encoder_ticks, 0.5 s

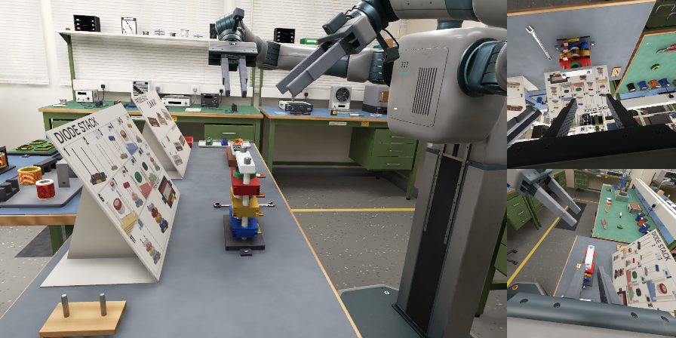R joints 94 35 -82 94 -63 55 -31, 655 8 313, 7 76 -64, 100 -9 0, 29. L joints 101 50 -79 138 -119 93 -99, 590 208 336, 74 -4 -67, 7 100 2, 70. Torso joints 680. Camera 820 830 365, -25 -93 -29, -97 24 5
3113,2447,1115,3122,1333,2673,1697,29,3197,2622,1147,3621,694,3103,919,70,680

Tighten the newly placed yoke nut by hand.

3113,2447,1115,3122,1333,2673,1698,29,3188,2705,1168,3615,727,3003,782,71,680
